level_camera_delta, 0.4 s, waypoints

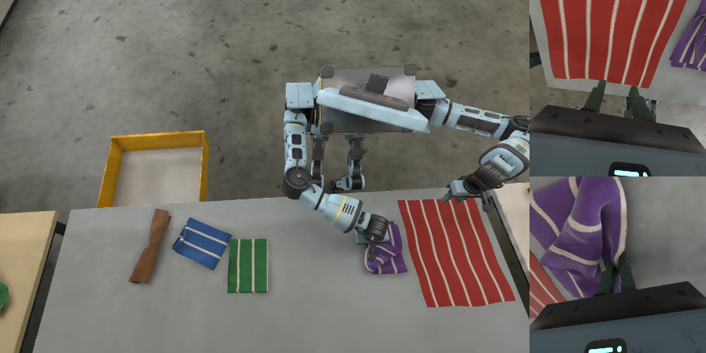R 356 1186 288, 14 99 0, -99 14 -3, 10. L 647 1048 412, -5 100 1, -100 -5 1, 42. Base. Camera 2000, -4 89 45, 100 5 0

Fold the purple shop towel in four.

R502494500500500499495 L500500500 B500500500
